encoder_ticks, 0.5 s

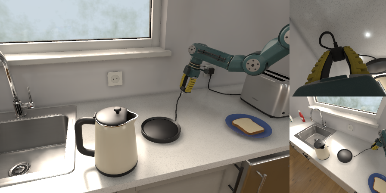R joints -29 5 22 71 11 -88 -69, 401 205 993, 6 26 -97, -99 -14 -9, 32. Torso joints 546. Base. Camera -520 725 1447, 86 -26 -44, -28 -96 2
1721,2105,2297,2856,2178,1049,1260,32,546,0,0,2048

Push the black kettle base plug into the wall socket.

1731,2080,2303,2886,2207,1083,1274,4,546,0,0,2048
